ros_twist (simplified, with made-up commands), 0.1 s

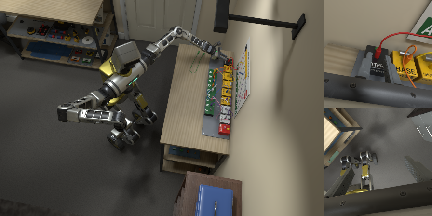R 339 -318 335, 0 0 -100, 0 -100 0, 110. L 398 777 84, 78 44 -44, 49 -87 0, 26. Base. Camera 836 -627 1634, -30 39 -87, 77 64 3

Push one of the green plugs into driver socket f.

right_twist: {linear: {x: 0.000, y: 0.000, z: 0.000}, angular: {x: 0.00, y: 0.00, z: 0.00}}
right_gripper: {position: 0.110}
left_twist: {linear: {x: -0.041, y: -0.022, z: 0.030}, angular: {x: 0.00, y: 0.00, z: 0.00}}
left_gripper: {position: 0.026}
cmd_vel: {linear: {x: 0.000, y: 0.000}, angular: {z: 0.00}}
